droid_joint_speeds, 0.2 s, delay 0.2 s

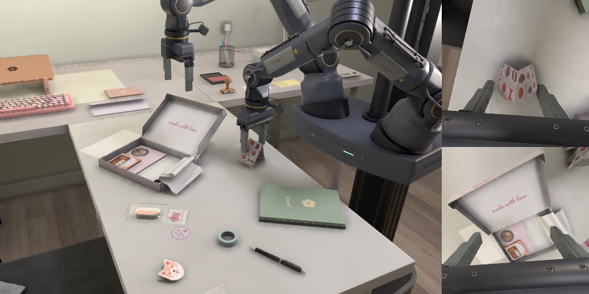R joints 8 28 -1 78 -20 73 -3, 514 -341 235, 0 0 -100, 0 100 0, 110. L joints -31 66 25 89 -48 55 0, 360 -157 58, 0 0 -100, 99 13 0, 70. Torso joints 463. Camera 1100 658 628, -53 -70 -47, -81 59 3

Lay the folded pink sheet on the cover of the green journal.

[0.00, 0.00, 0.00, 0.00, 0.00, 0.00, 0.00, 0.00, 0.01, 0.01, 0.01, -0.01, 0.01, 0.01, -0.01, 0.88, 0.000]
